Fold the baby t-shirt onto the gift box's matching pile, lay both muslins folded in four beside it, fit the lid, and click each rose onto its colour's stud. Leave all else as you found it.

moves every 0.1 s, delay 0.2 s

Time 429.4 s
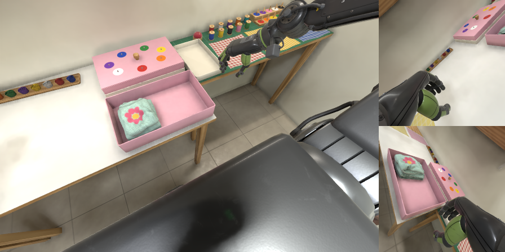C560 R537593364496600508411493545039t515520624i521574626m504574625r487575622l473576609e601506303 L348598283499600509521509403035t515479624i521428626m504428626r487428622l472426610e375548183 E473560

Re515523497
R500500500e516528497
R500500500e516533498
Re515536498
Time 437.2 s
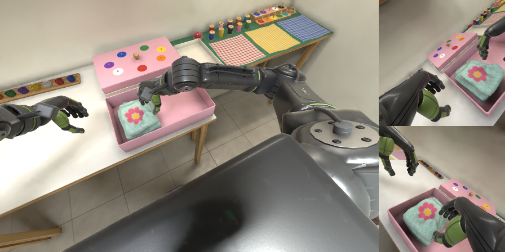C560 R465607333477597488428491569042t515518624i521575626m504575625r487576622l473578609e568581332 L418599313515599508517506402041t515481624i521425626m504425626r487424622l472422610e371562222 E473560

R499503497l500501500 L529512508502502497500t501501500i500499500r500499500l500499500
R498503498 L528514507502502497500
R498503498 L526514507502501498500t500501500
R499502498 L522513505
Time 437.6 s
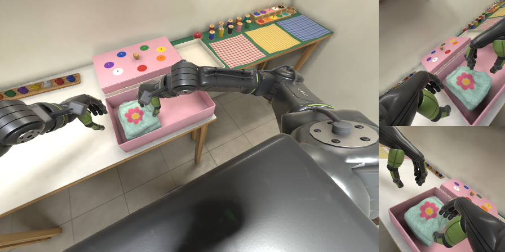C560 R464609332477597488428491569043t515518624i521576626m504576626r487577622l473578609e567582331 L431603317519598509515507401042t515482624i521424625m504425626r487424622l472422610e374567231 E473560

R500501499 L518510504501500498500
R500501499 L514508503501501498500
L510505502
L506502500
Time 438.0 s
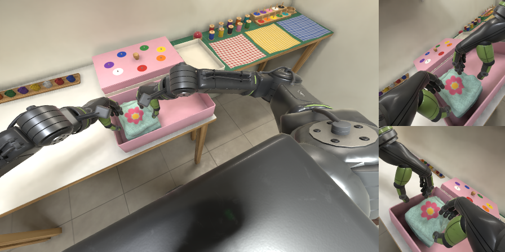C560 R463610331477597488428491569043t515518624i521576626m504576626r487577622l473579609e567583331 L441609320522597511514508401043t515482624i521424625m504425626r487423622l472422610e377573237 E473560

R500499499 L502500499501500500500
hold
hold
hold
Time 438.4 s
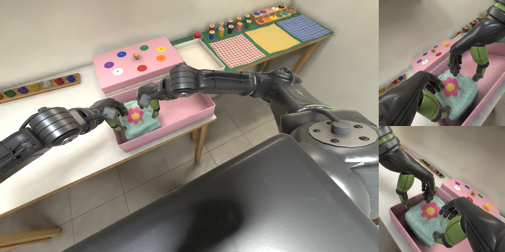C560 R463610331477597488428491569043t515518624i521576626m504576626r487577622l473579609e567583331 L443611321523597512514509401043t515482624i521424625m504425626r487423622l472422610e379575239 E473560

hold
R500499499 L500499499
R500499498 L499499499
hold
R500499499
hold
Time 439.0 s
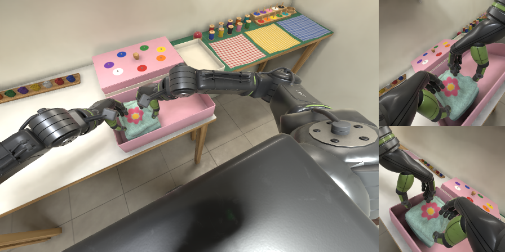C560 R463610331477597488428491569043t515518624i521576626m504576626r487577622l473579609e566583331 L443611321523597512514509401043t515482624i521424625m504425626r487423622l472422610e378575238 E473560

hold
R500500499499499500500 L501500499499500500500
R500501498497499499500 L502501498497500499500
R501502498496500498500 L503502498496500498500
R501503498496500498500 L504503498496500497500
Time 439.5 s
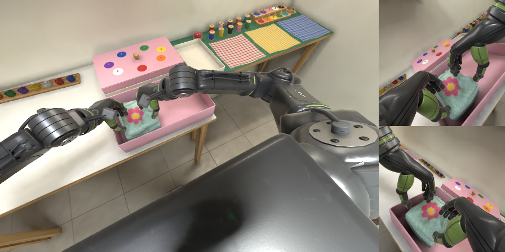C560 R463611331477597488428492568043t515518624i521576626m504576626r487577622l473579609e566583331 L443611321523597511514508401043t515482624i521424625m504425626r487423622l472422610e378574238 E473560

R500503498495500498500 L504503498496500497500
R500503498495500498500i500499500m500499500r500499500l500499500 L504503498495500498500t500499500r500501500
R500503498495500497500 L503502498495500498500
R501503498495500497500 L504503498495500497500
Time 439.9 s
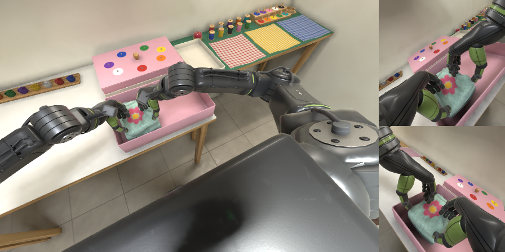C560 R463612330480596481427498569043t515518624i521576626m504576626r487577622l473579609e566583331 L445612320527596505514502401043t515482624i521424625m504425626r487423622l472422610e379575240 E473560

R501504499495500497500 L503503498495500497500e500497504
R501504499496500497500 L503503498495500497500
R501504498496500498500 L503504498496500498500
R500504498496500498500 L503504498496500498500
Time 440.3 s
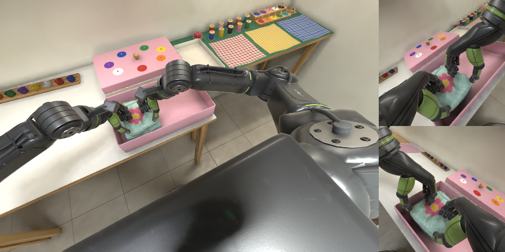C560 R463614329484595474427507568043t515518624i521575626m504575625r487576622l473578609e564583332 L446614319530595498514493401042t515482624i521424625m504425626r487424622l472422610e380574241 E473560

R500505498496500498500 L503504497496500498500
R501505498496500498500 L502504498497500498500
R501505498497500498500 L502504498497500498500
R501505499498500499500 L502504498497500499500
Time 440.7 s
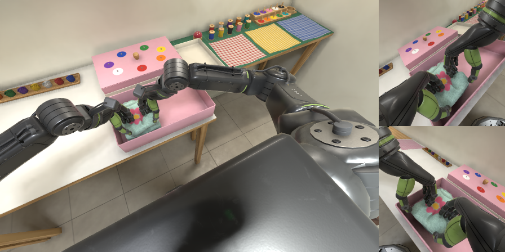C560 R463616329487594468428513568043t515518624i521575626m504575625r487576622l473578609e563583332 L447616318533594492513487402042t515482624i521424625m504425626r487424622l472422610e380574243 E473560

R501505499498500499500 L501504499498500499500
R501505499498500499500 L500505499498500499500
R500505500498500499500 L499505500498500499500
R499505501498500499500 L499504500498500499500
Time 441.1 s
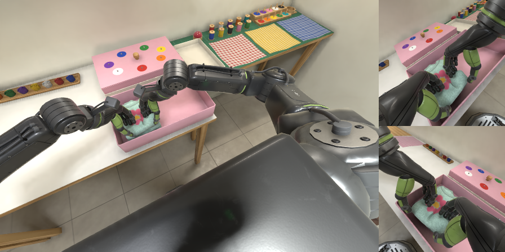C560 R464618328489593464428517567043t515518624i521575626m504575625r487576622l473578609e563584332 L448618318535593488513482402042t515482624i521424625m504425626r487424622l472422610e381575243 E473560

R499504501 L499503501500500500500
R499503501501500501500m501501500r500501500 L498503502502500501500
R499503502503500501500 L498502503502500501500m500500499
R499502503503500501500 L497501504503500502500m500499500
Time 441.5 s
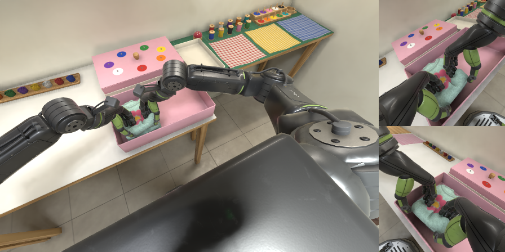C560 R463620329490592462428520566042t515518624i521575626m504574625r487575622l473578609e562584331 L447620318536592486513480403042t515482624i521424625m504425626r487424622l472422610e381576243 E473560

R498501503503500501500m500503501 L497500505503500502500m500498500
R498501504503500502500r500502500 L498500505503500501500m500497501
R498501503503500502500 L498500505503500501500
R499501503504500502500t500501500m499504501r500503500 L498501504504500502500m500497501
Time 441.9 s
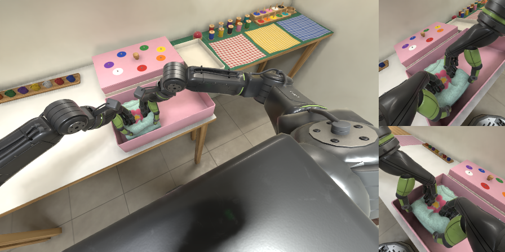C560 R463621331488593466428516567042t515518624i521575626m505574625r488575621l473578609e562585331 L446621320534593490513484402041t515482624i521424625m504426625r487424622l472422610e381576243 E473560

R499501503504500502500 L498501503504500502500
R499502503504500502500 L498501503504500502500m499497501
R499502503504500502500m499504501 L498501503504500502500m499496501
R499502503503500502500 L499502503503500502500
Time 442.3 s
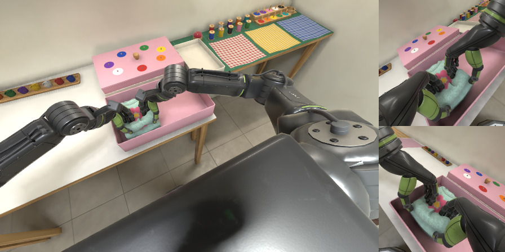C560 R462621332485594471427510568042t515518624i521575626m504574625r488576621l473578609e563585331 L445621322532595495513490401042t515482624i521424625m504426625r487424622l472422610e381577243 E473560

R500502502502500501500m499504501r500501501 L499501502502499501500
L500501501
R500501500501501500500
R500501500
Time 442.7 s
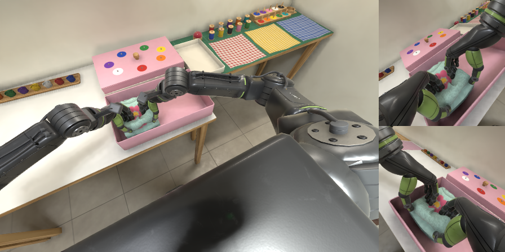C560 R461622334483595475427505568042t515518624i521575626m504575625r488577621l473578609e563586330 L444622324530595499514495401042t515482624i521424625m504425625r487424622l472422610e381578243 E473560

L500500499m500497501
Rt500501500i500499499m500502501r500499500l500499500 L500500499500500501500t500499500i500501500m500499501r500501500l500501500
R501502499502500501500i500499500m500500501r500498500 L500501499503501502500t500495500i500503500m500501500r500505500l500506500
R502504499506500503500t500502500i500499500m500500501r500497500l500498500 L501503498506501504500t501488498i500506499m500503499
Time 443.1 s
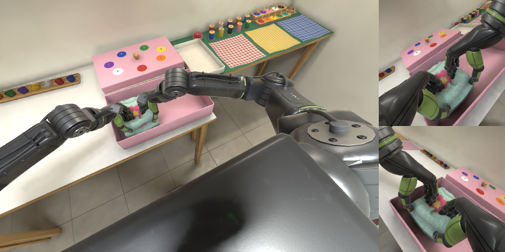C560 R461622334483596476427504569042t515518624i521575626m504576625r488577622l473578609e563586330 L444622324530595500514496401042t515482624i521424625m504425625r487424622l472422610e381578242 E473560

R502504498508500504500t501504500i500498500r500494500l500494500 L501504497508500505500t501480496i500510498m500505499r500505500l500505500
R502504498509500504500t501513498i500493499m500498500r500494500 L501503497509500505500t501482495i500510498m500505499r500504500l500504500
R502504498508500503500t502524494i499487497m500495499l500496500 L501503498508501504500t501488497i500508499m500506500r500504500l500504500
R502504498506500503500t503530490i499483496m500492498r500496500l500497500 L502503498506501503500t500498500i500504500r500505500l500505500
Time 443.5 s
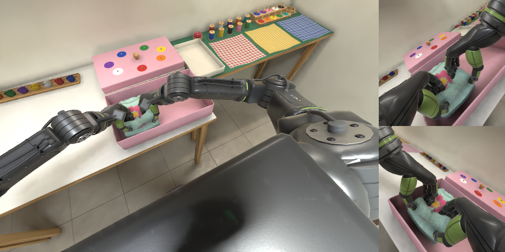C560 R461623334479596483427496569038t515520624i521574625m504573625r488573622l473575609e565588329 L444623324525597507514504401025t516470623i521431624m504428624r487429622l472427610e381580240 E473560

R502503498504500502500t502523491i499486496m500491498r500495500l500496500 L502502498504500502500t499502501i500502500
R503502497503500502500t501509497i500491498m500493499r500494500l500495500 L502501497504500502500t499504502i500501500r500504500l501504500e500501497
R502502497502500501500t500501500i500494499m500496500l500495500 Lt499505502i500500501r500503500
Rt499498502i500496500m500498501r500495499l500496500 L501501498501500501500t499506502i500499501m500501501
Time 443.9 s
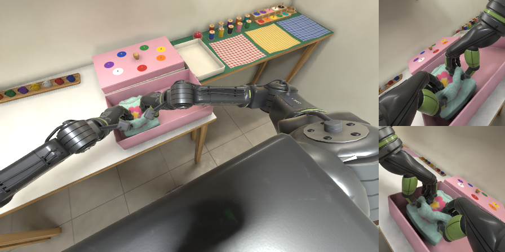C560 R461624334474596493428486567007t517543619i520563624m504567623r488568622l473569609e568590326 L444623324520596517513514402012t516462621i521436624m504433624r487435622l472433610e382582238 E473560

Rt499496502i500497500l500497500 L501501499r500502500l500502500
Rt499495502i500499500r500496500l500498500 Lr500502500
Rt499495501i500499500r500497500l500498500 Lt500502501
Rt500496501m500499501
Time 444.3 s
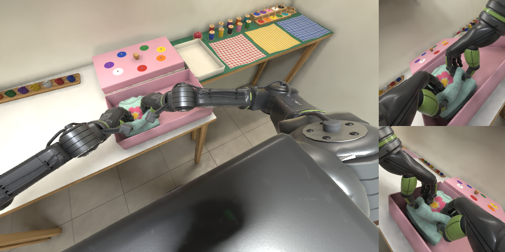C560 R461624334473596495428483567010t516539622i521562624m504566624r488563621l473564609e568591326 L444624324518596520512518402018t515468623i521436625m504434625r487438622l473436610e382582237 E473560

Rt500497501i500500501r499500500l500500501 Li500499500r500499500l500499500
Rt500495502i500502501r500505500l500505500 Lm500502500r500496500l500496500
Lt500496499i500501500m500501500r500501500l500500499
Rm500498501 Lt501490497i500504499m500502499r500502500
